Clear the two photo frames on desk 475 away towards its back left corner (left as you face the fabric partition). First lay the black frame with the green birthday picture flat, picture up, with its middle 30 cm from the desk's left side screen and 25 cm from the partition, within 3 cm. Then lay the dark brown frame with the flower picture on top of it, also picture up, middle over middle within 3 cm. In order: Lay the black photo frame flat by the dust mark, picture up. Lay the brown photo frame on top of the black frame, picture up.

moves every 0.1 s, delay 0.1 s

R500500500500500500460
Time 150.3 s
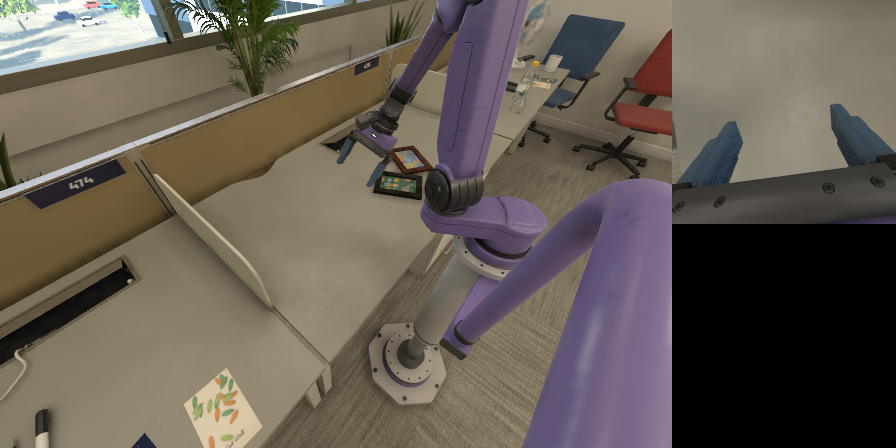C548 R510608392456589484425474561094e547506359

R505504504499503500460
R512511511498508501460
R519517518498512502500
R524520523497515502500
R527522525497517501482
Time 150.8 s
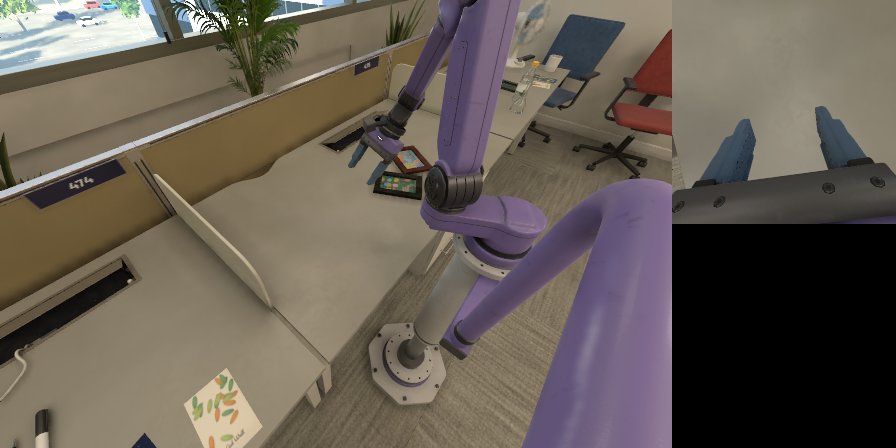C548 R517613398453587487435475571054e548507366

R528524525497517501500
R528524525496517502500
R528523526496517502500
R528523526497517501500
R528523526497518501500
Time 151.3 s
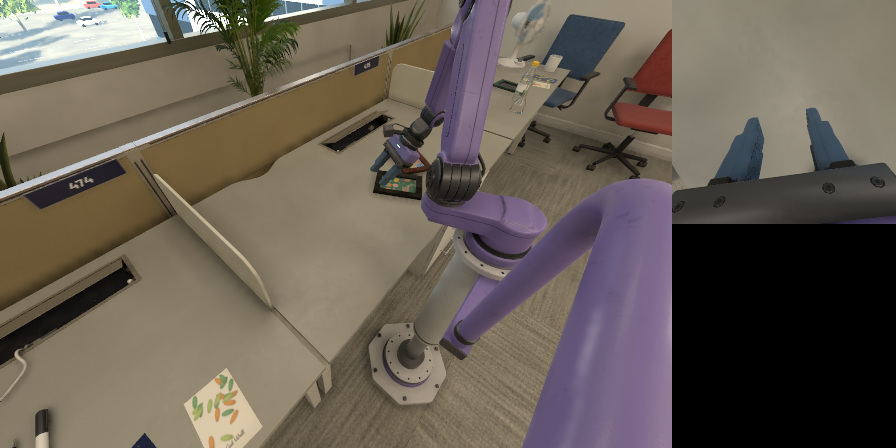C548 R532626412447585498462479590047e558515386

R528523526497517502500
R528523526497517502500
R528524526497517501500
R528524526496517501500
R528523525496517502500
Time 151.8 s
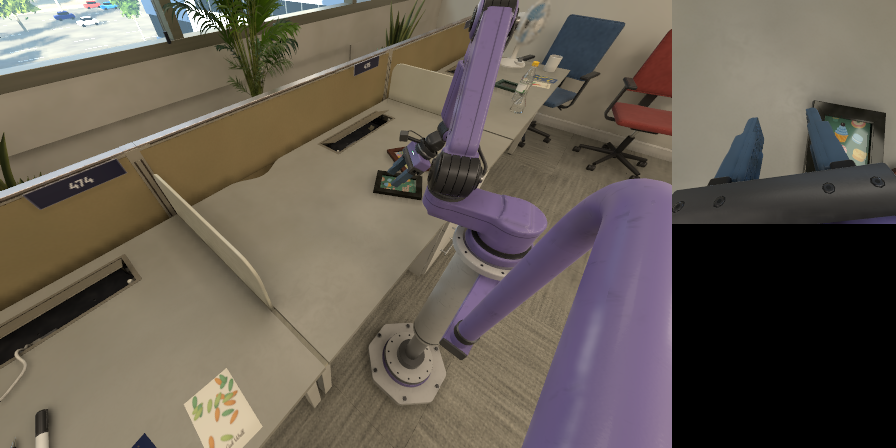C548 R547640426445583510495485599047e571526401

R527522524497517502500
R524519521498515501500
R520515518498512500500
R513510511499507500500
R505504504
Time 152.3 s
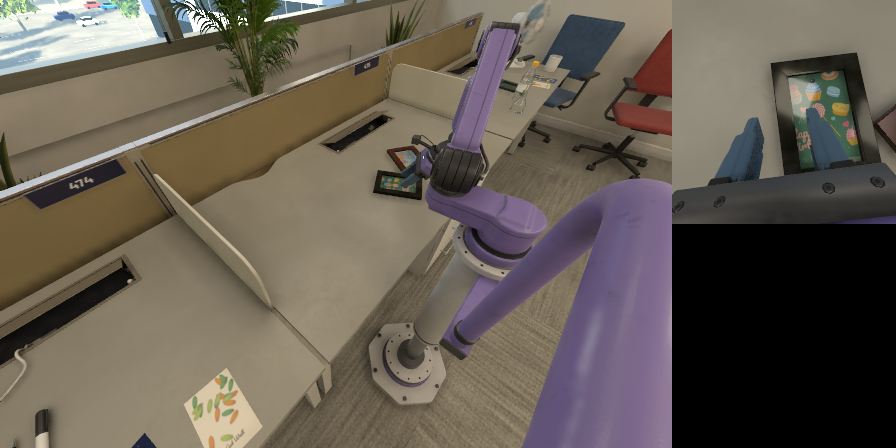C548 R560650438447583520522490597047e583537410

R500500501500501500500
hold
hold
hold
R494510500
R488520501
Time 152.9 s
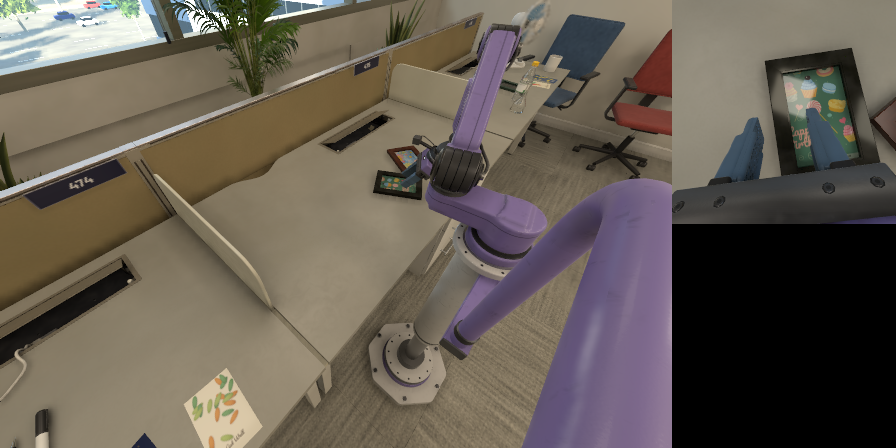C548 R561651439447582521523490597047e583538411

R487524502
R490524502
R495520501
R498515500
R500510500
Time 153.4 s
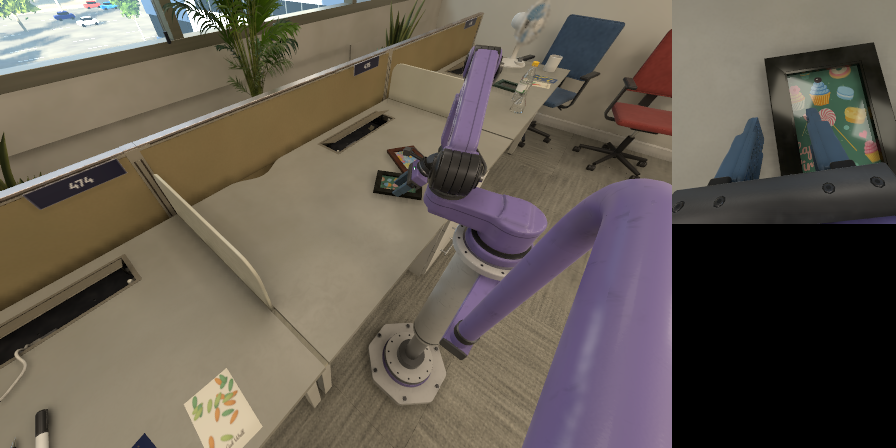C548 R555662439447582521523491597047e581549415

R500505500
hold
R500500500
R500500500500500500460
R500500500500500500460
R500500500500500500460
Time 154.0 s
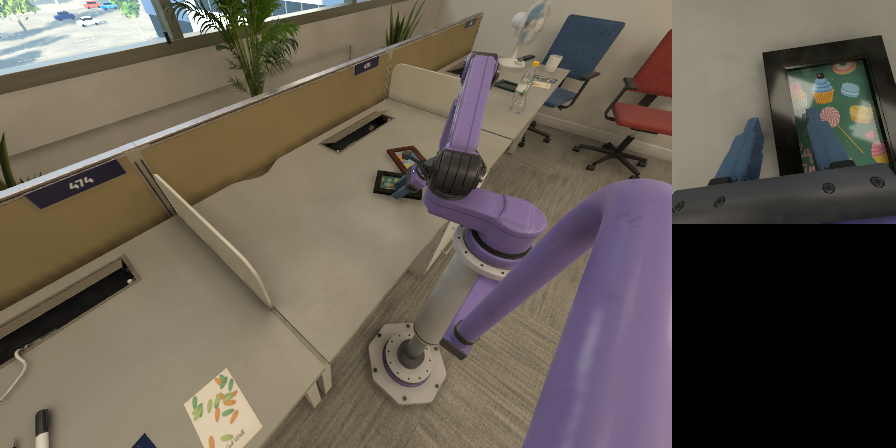C548 R555665439447582521523490597047e581552416

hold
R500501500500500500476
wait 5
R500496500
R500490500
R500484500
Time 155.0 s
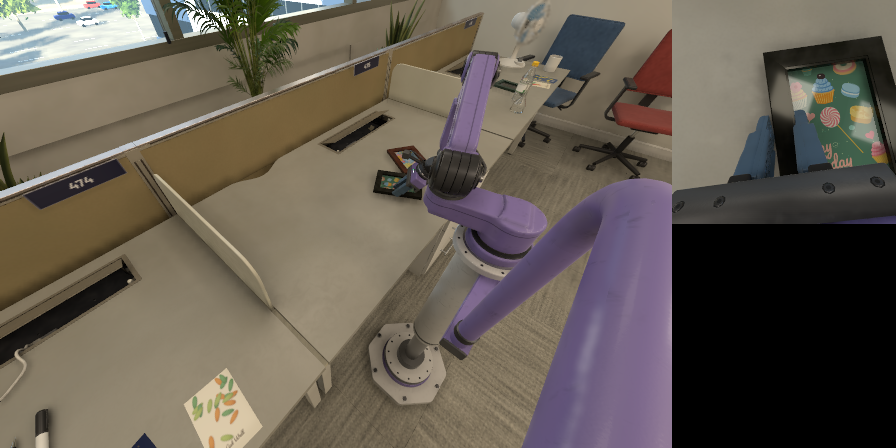C548 R555664439447582521523491597024e581551416

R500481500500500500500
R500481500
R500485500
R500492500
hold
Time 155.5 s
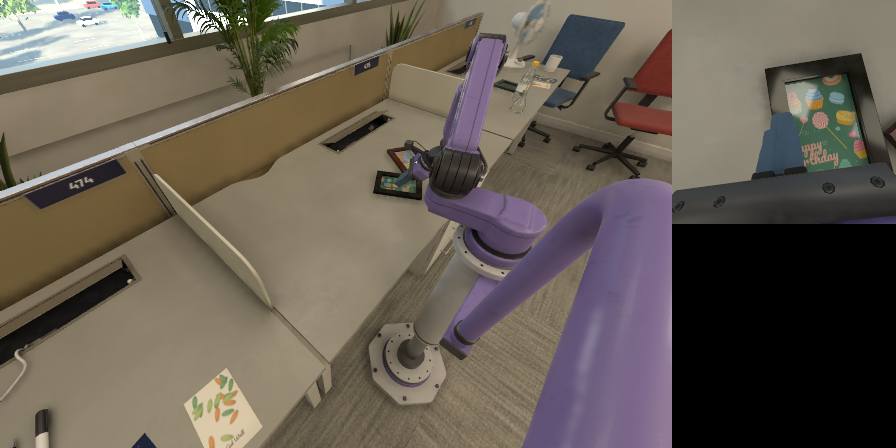C548 R555655439447583521523491597000e580543413

R500500500
hold
R500500500500500500540
R500500500500500500540
R500500500500500500540
R500500500500500500540
R500500500500500500540
R500500500500500500511
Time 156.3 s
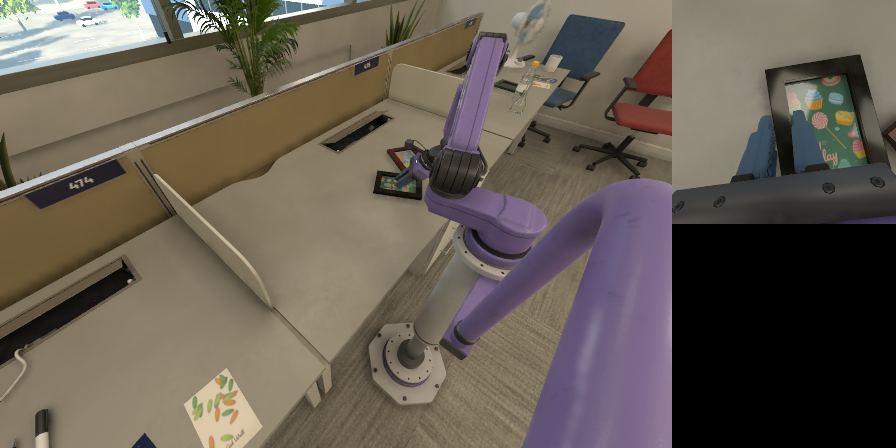C548 R555655439447582521523491597036e580542413

R500502500
R500508499
R500515499500499500500
R500517499
R500516500
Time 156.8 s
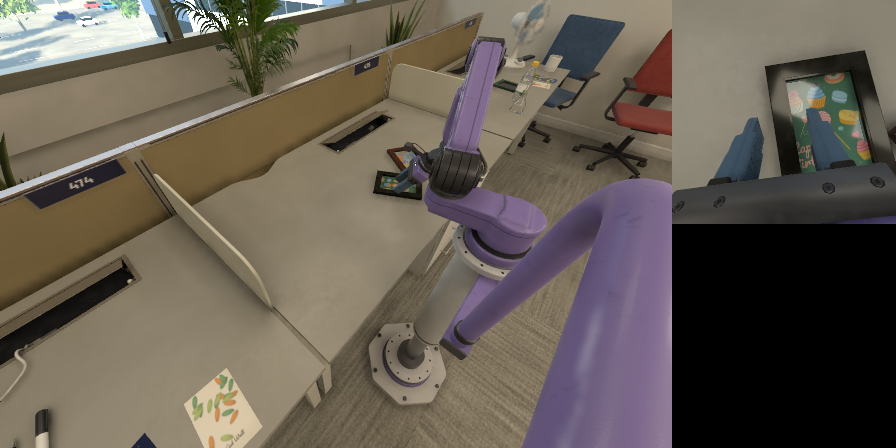C548 R555658439447582520523491597047e580545414

R500513500
R500510500
R500506500
R500504500
hold
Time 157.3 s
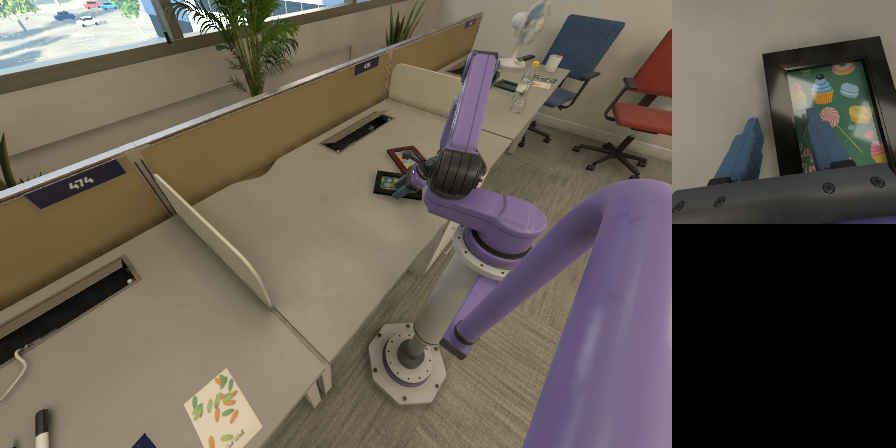C548 R555665439447582520522491597047e581551416

hold
R500500500500500500460
R500500500500500500460
R500500500500500500460
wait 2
R500501500500500500474
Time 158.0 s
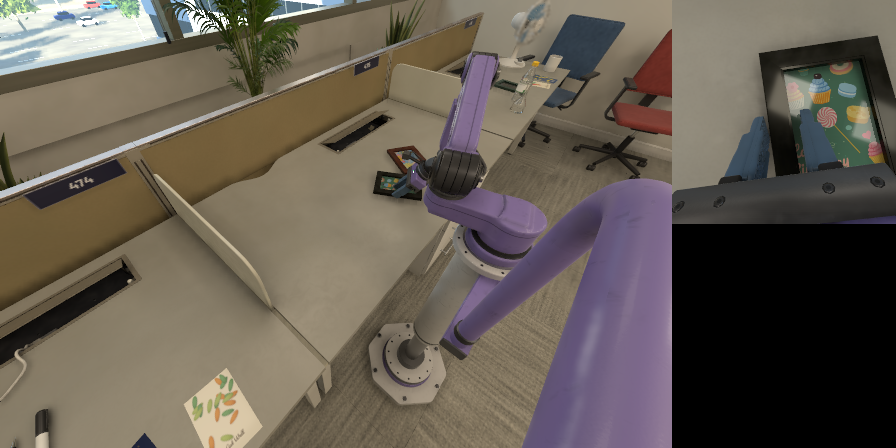C548 R555665439447582520522490597026e581552416

hold
hold
R500496500
R500490499
R500484500
R500481500
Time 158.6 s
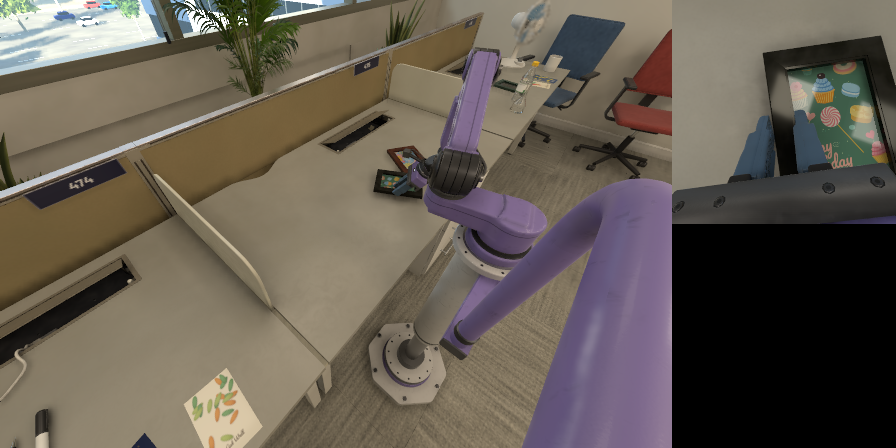C548 R555662439447583520522491597024e581550416

R501480501
R501483500
R500491500
R499497500
hold
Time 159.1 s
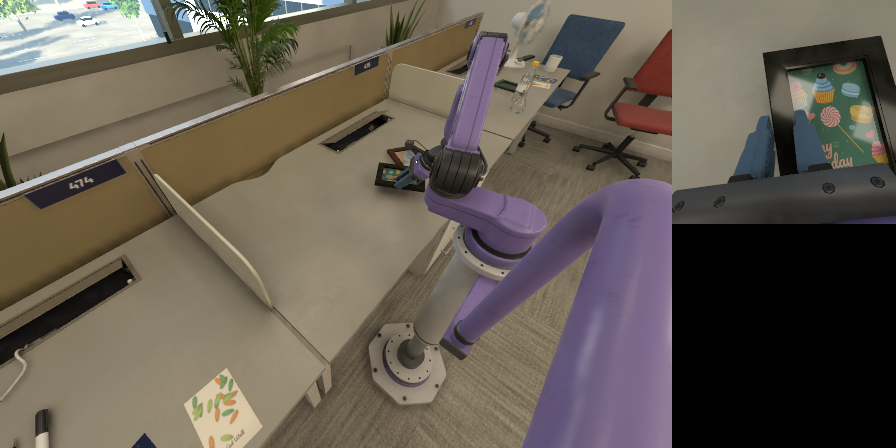C548 R555655439447582520522491597024e580542413

hold
R490496499
R479492497
R467489496
R459488494501499500500
R453490493
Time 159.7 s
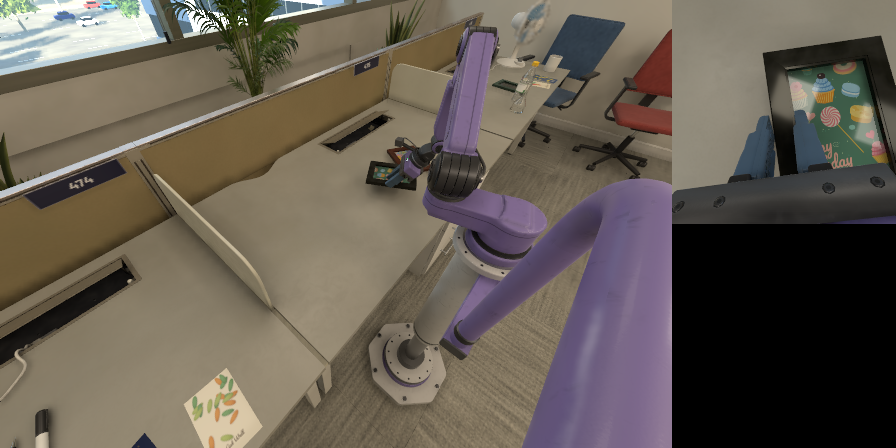C548 R544651437447583520522491597024e572539411

R450492493
R448493492
R448495492
R448497493
R449499493
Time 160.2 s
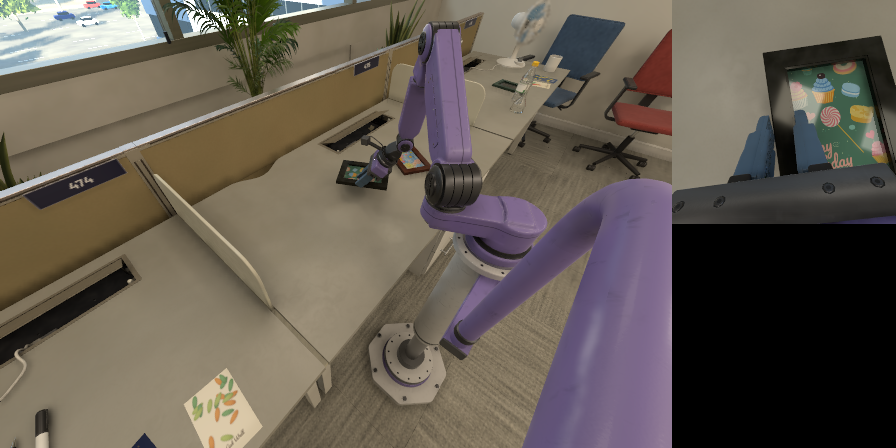C548 R516648433447583520521490597024e550536404

R448499492
R448499492501499500500
R448499493
R448499493
R448499492
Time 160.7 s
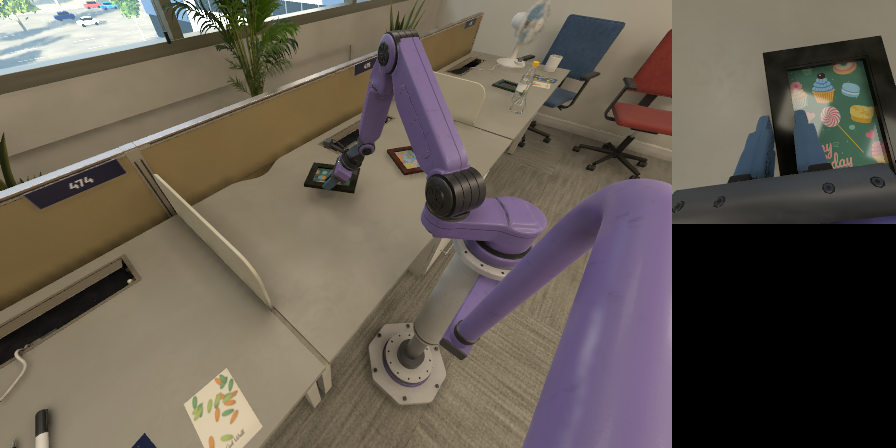C548 R487648428447583519521490597024e529538396

R448499492
R449498493
R449499493500499500500
R450502493
R453506493
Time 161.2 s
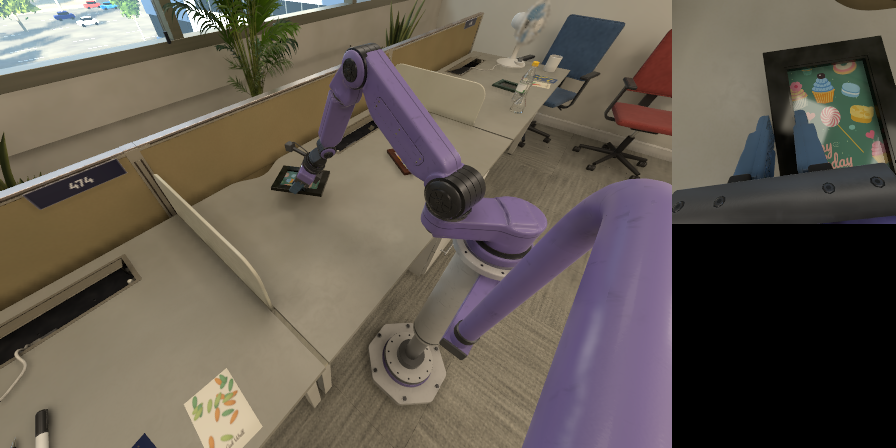C548 R458648424447583519520491598024e511542388

R461511494
R469516496
R479519498
R488520500
R495520500
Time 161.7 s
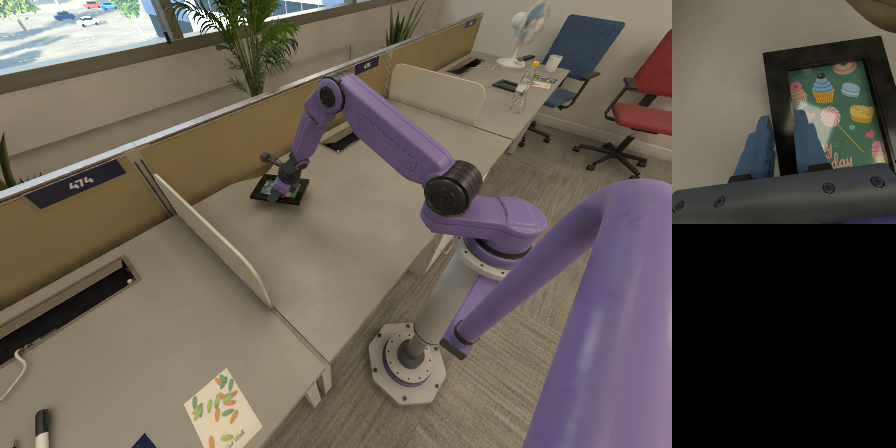C548 R440657421447583519520491598024e499552386

R498518500
R500514501
R500510501500500500523
R500505500
hold
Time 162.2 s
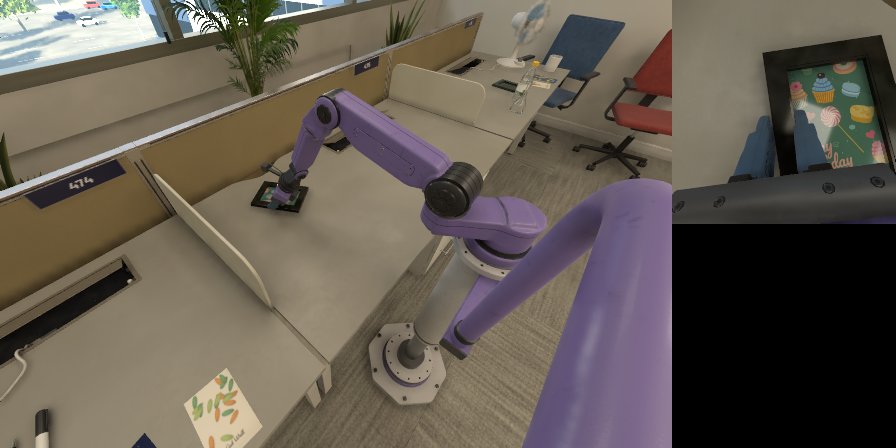C548 R439665421447583518520491598024e497561387

R501501500
hold
hold
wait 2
R500487500
R501472501500501500500
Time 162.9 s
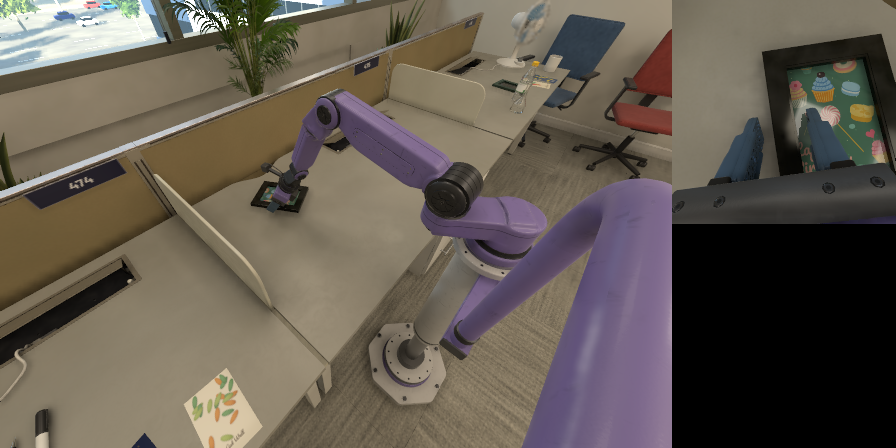C548 R439665421447583519520491598047e497561386

R508462505500505500500
R517459509500509500500
R530469517501511501500
R541483523501511501500
R547494525500511500500
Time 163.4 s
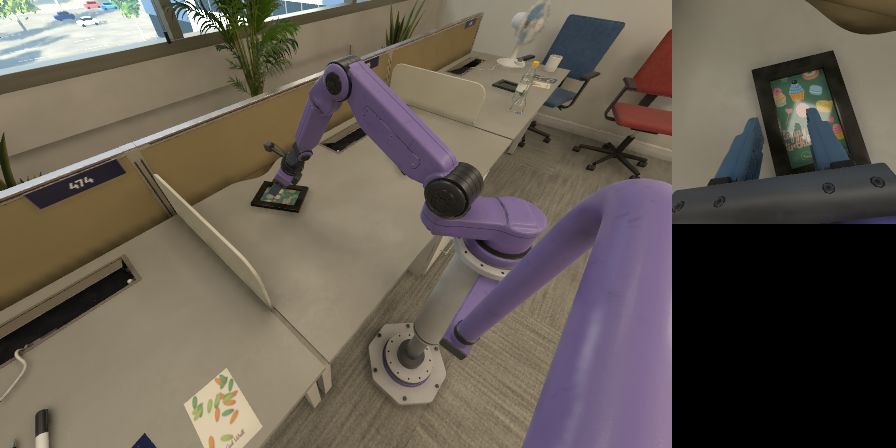C548 R447647426449582525531490595047e504545384

R549500526500511500500
R549502526500511500500
R549502526500512500500
R549502527500512500500
R549502526500511500500
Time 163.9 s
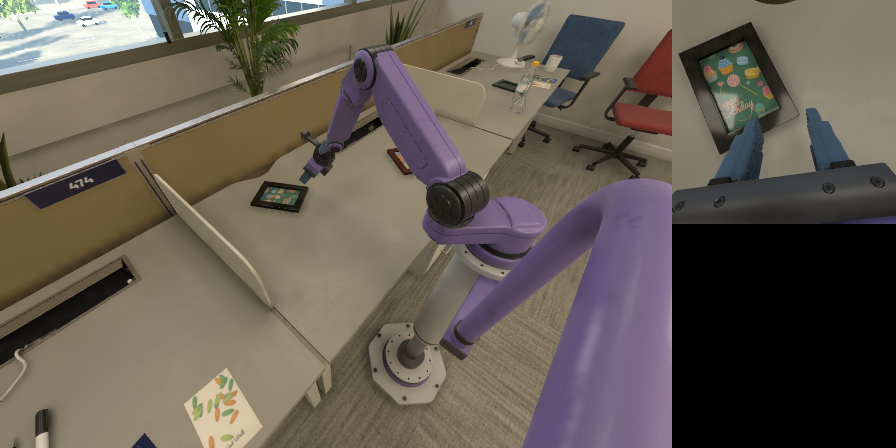C548 R474646440455582536551490586047e518542389

R549502526501511500500
R549502526501512500500
R549502526500512500500
R549502527500511500500
R550502526500511500500
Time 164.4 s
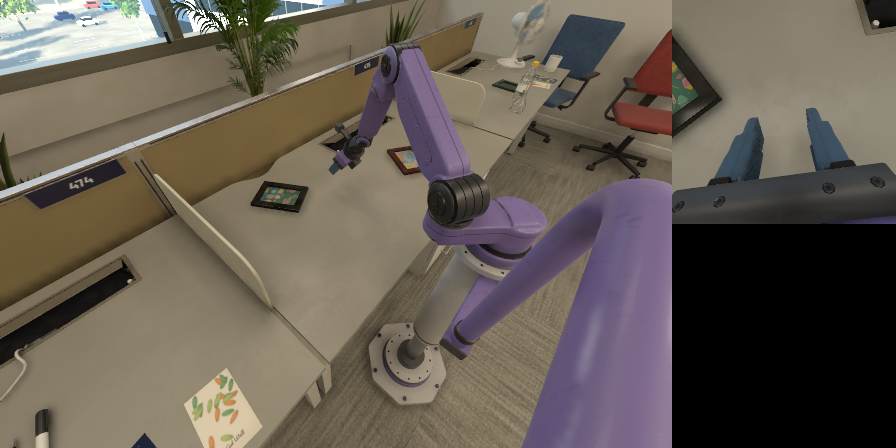C548 R501647454464581545568490572047e532543396

R549502526501511500500
R549502526501512500500
R549502526500512500500
R550502526500511500500
R549502525500511500500
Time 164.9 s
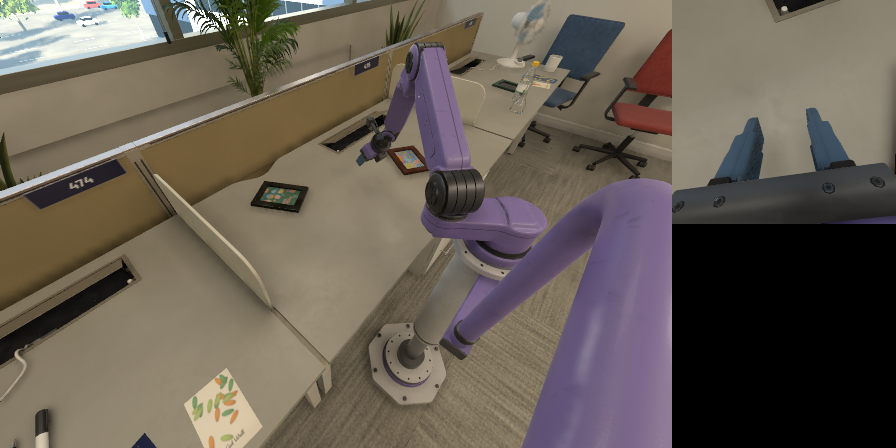C548 R529648469474581553582490556047e546544404

R549501525500512500500
R549501526501512500500
R547502524501510500500
R543502522500509500500
R535501518500508500500
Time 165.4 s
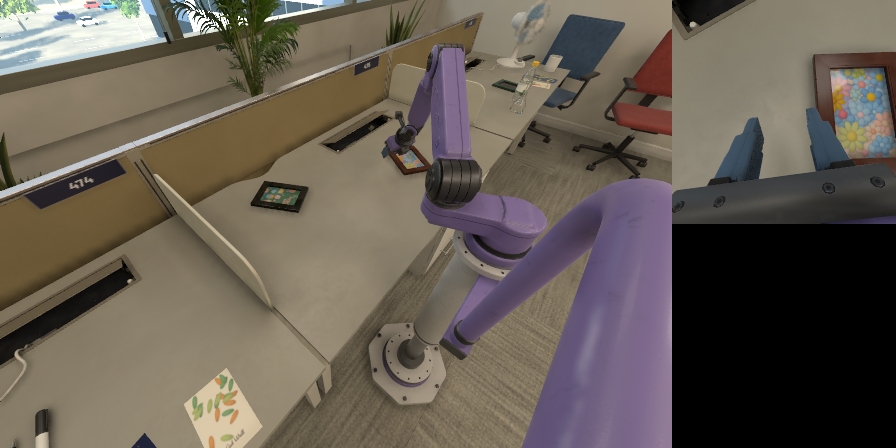C548 R556649483485580558592490537047e560547413

R526500513500506500500
R514500507500504500500
hold
hold
R500500500
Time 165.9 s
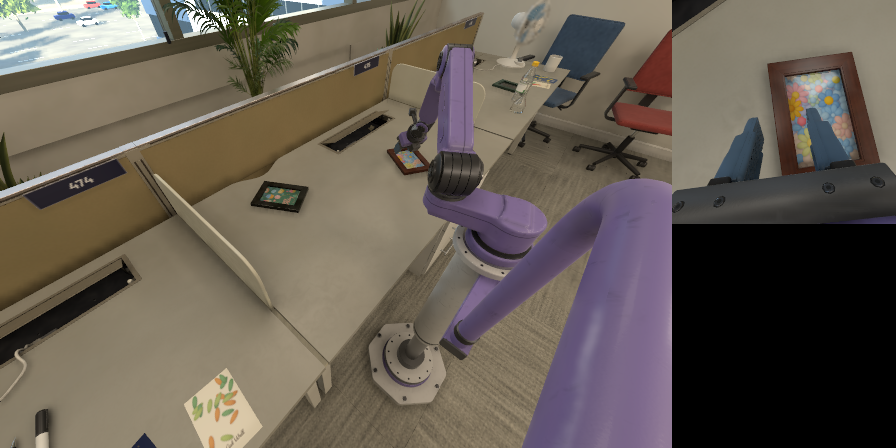C548 R567650489491581559596491528047e566548418

R500502501
R499511506
R497520511
R497525512500501500500
R497525510
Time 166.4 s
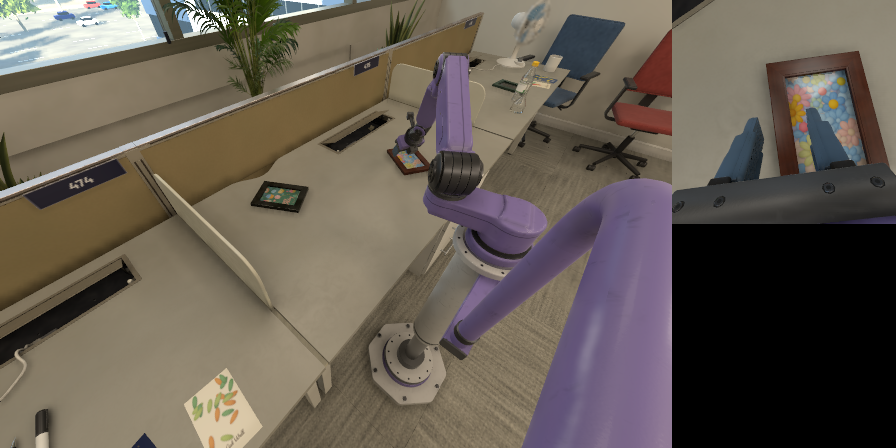C548 R567656492491581558596490528047e566553420

R499521506
R499516503
R500510501
R500505500
R500502500
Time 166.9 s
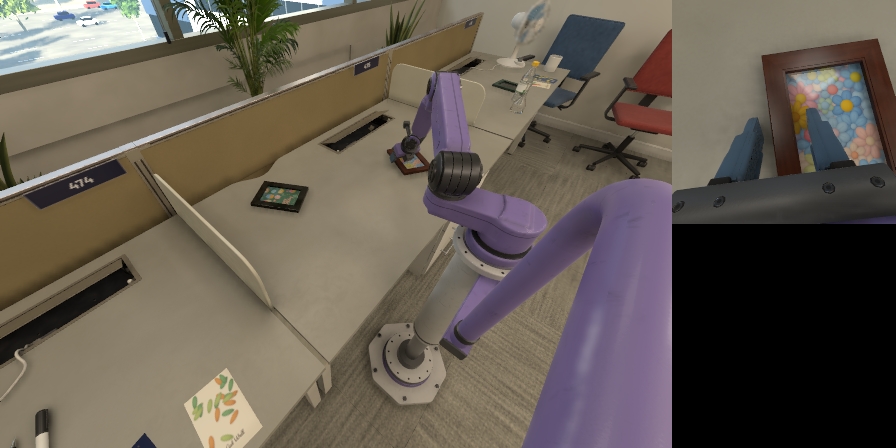C548 R566665495492581559596490527047e566563423

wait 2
R500500500500500500460
R500500500500500500460
R500500500500500500460
R500500499500500500460
R500501499500500500490
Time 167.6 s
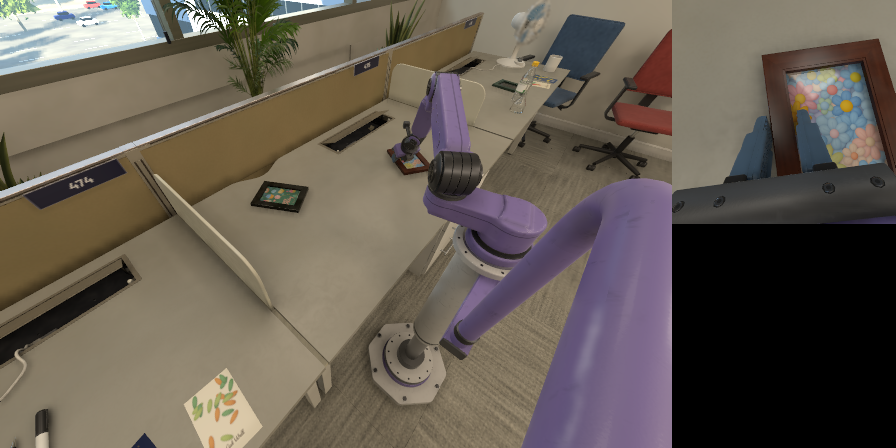C548 R566665495491580559596490527024e566564423

R500501500500500500490
R500501500500500500490
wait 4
R500496500
R500490500
R500483501
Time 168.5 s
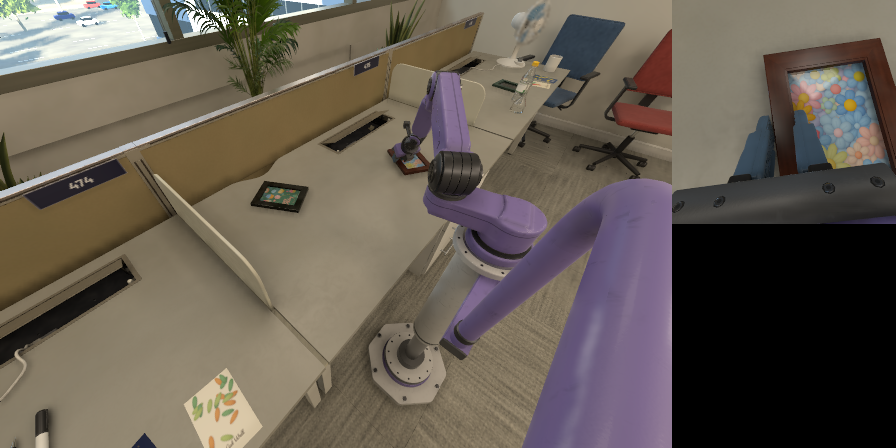C548 R566664494491581558596491527024e566563423

R500480501
R500480501
R500483500
R500490500
hold
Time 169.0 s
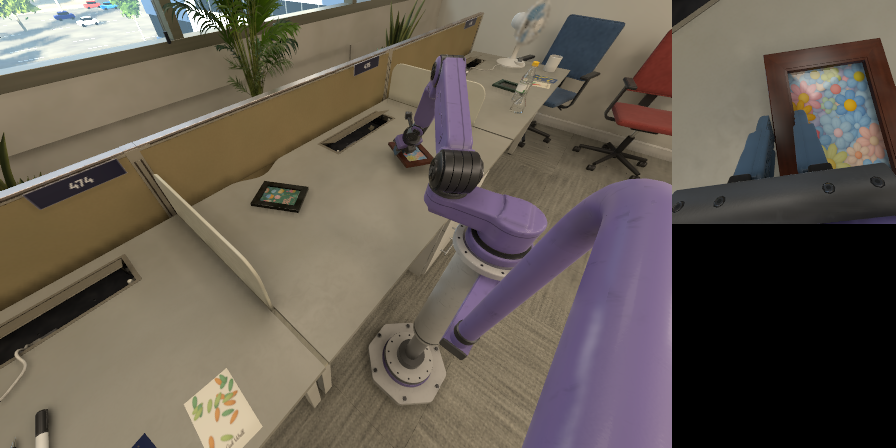C548 R566655495491580559596491527024e566555422

hold
hold
R490496495500498499500
R479492488500495499500
R468488483501492499500
R461488478501490500500
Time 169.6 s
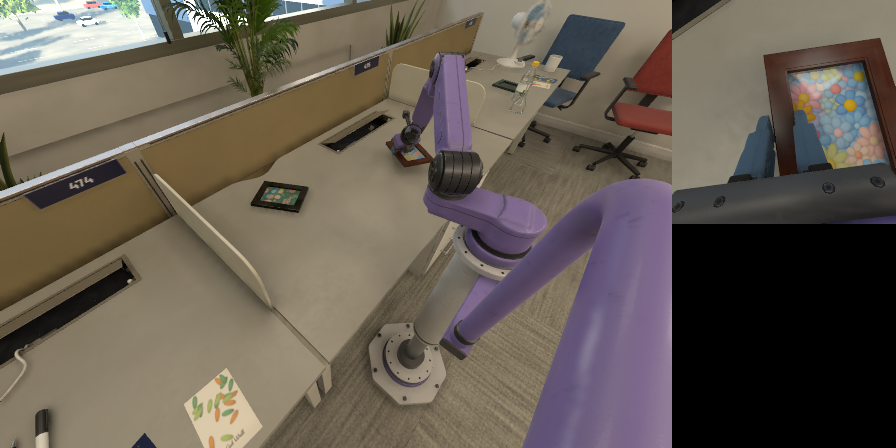C548 R562653492489581558595491531024e563552420

R454489475500488500500
R452492473500488500500
R451494473500488499500
R451496473500488499500
R451498472500488500500
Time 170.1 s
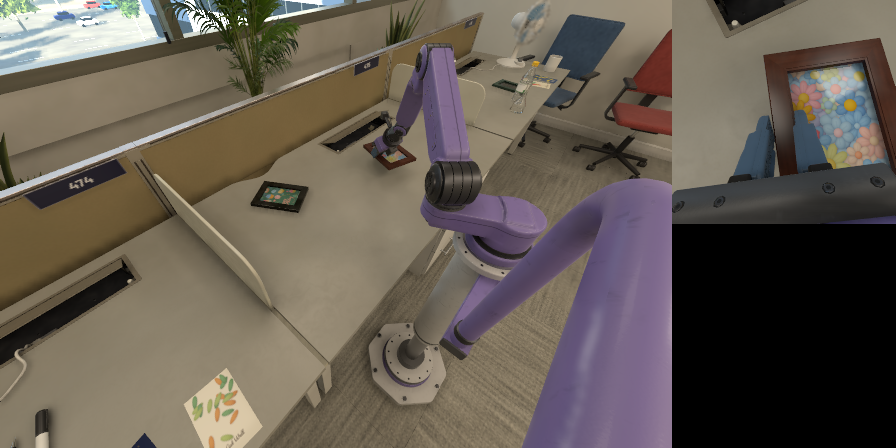C548 R537648478477580555586490550024e551546410

R451499472500488500500
R451500472500488500500
R450499472500488500500
R451499472500488500500
R451500472501488500500
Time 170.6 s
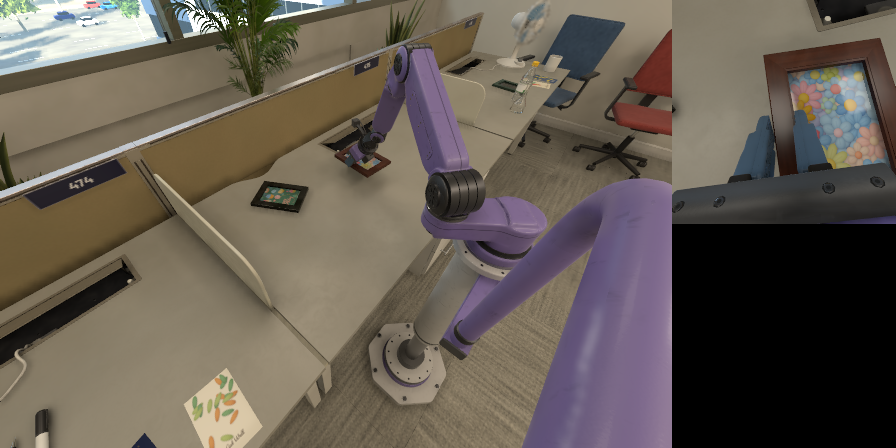C548 R509648463465581548572491568024e537544401

R451500471501488500500
R451499471500488499500
R452499472500487499500
R452499472500487500500
R451499472500488501500
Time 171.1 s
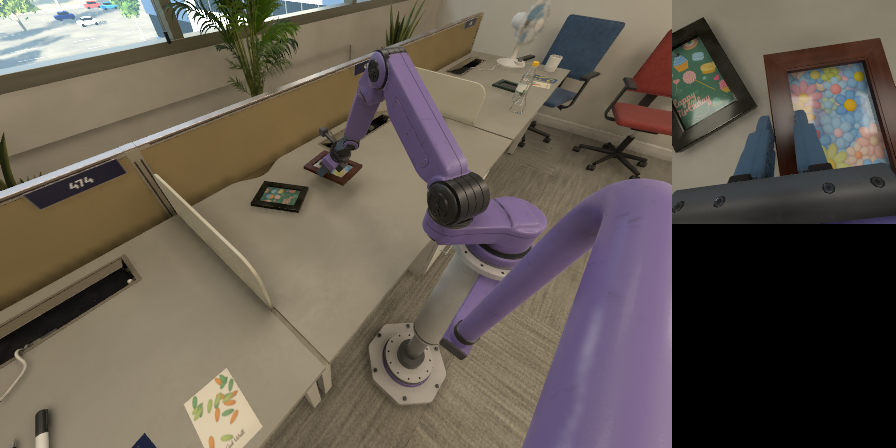C548 R482648447455581538554490583024e523544393

R451499471501489500500
R452499472501488500500
R453500473500488500500
R458503475500489500500
R462506477501490500500
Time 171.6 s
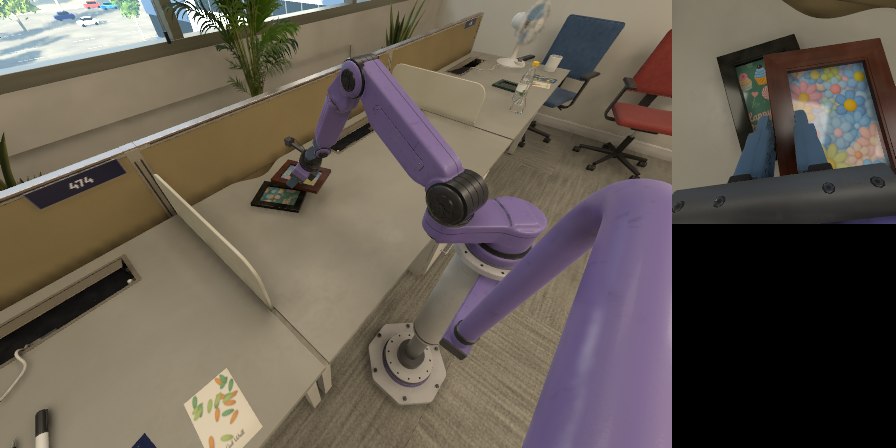C548 R455648431447581527534491594024e509546387

R469511482501492500500
R476516486500493500500
R485518491
R494518496501498500500
R498515499
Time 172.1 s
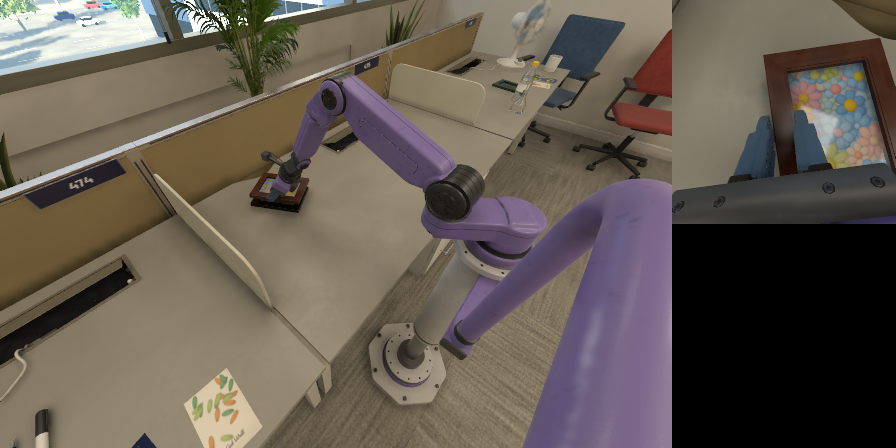C548 R440655421444581519520491598024e500554385

R500511501500500501523
R500505500
R500501500
hold
hold
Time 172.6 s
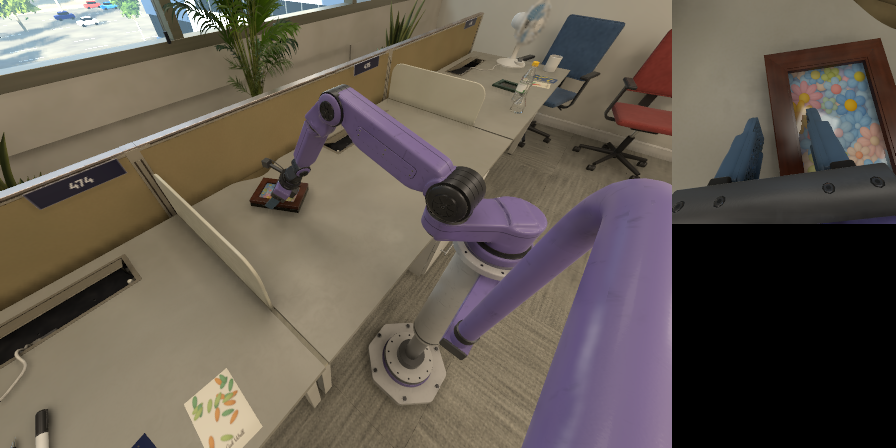C548 R439660421443580519519491598047e499559385

hold
R501489500
R502477500500500499540
R506467498500500499540
R513462495500500500540
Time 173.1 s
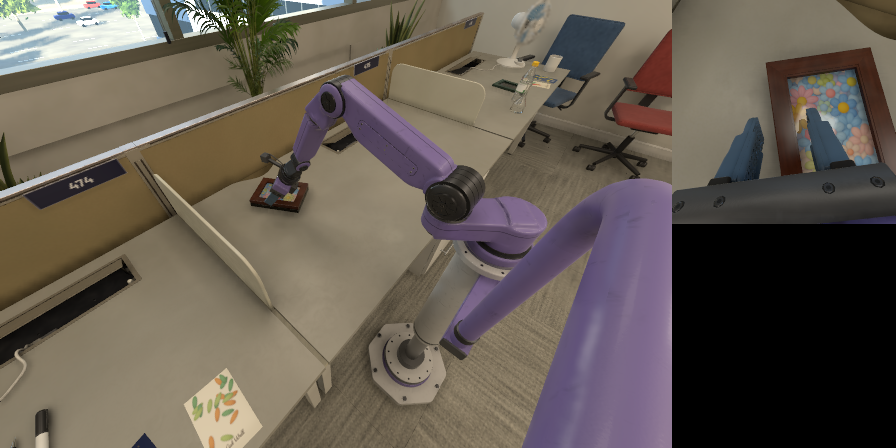C548 R440654421444581519519491598047e500554384

R521462493500500500540
R527466491500500500524
R528471490
R525477490
R521483493
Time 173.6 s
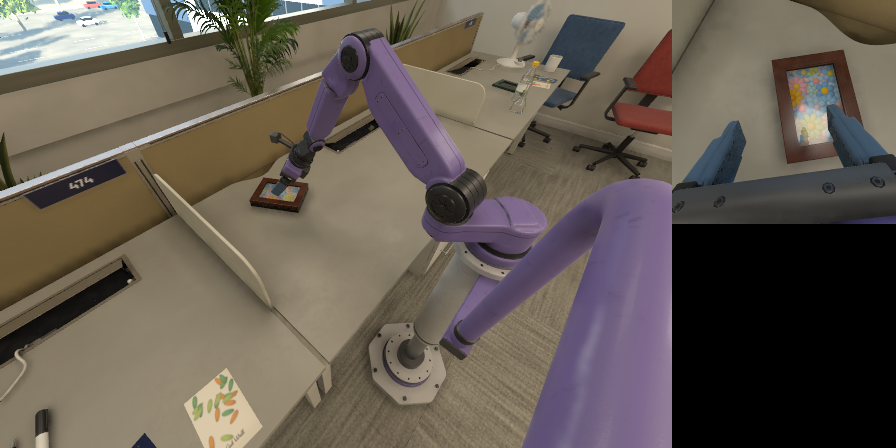C548 R453635416444580519520490598093e510534379

R515489495
R508495497
hold
R500500500
hold
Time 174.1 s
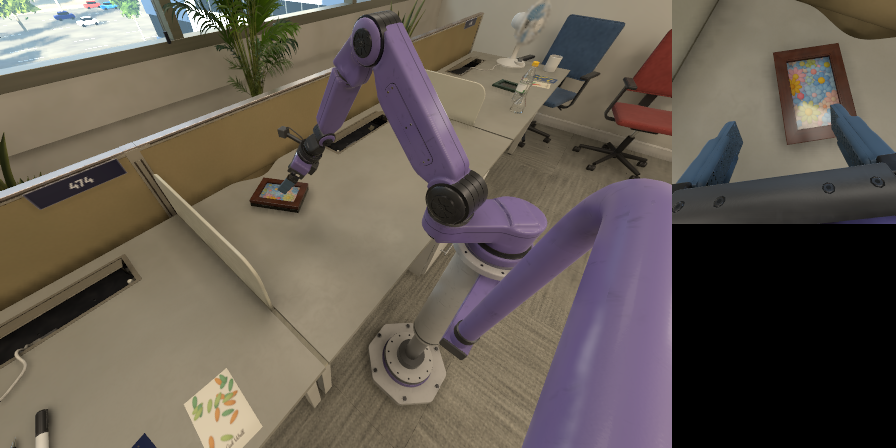C548 R458631414444580519519490598094e515528376

hold
hold
hold
hold
hold
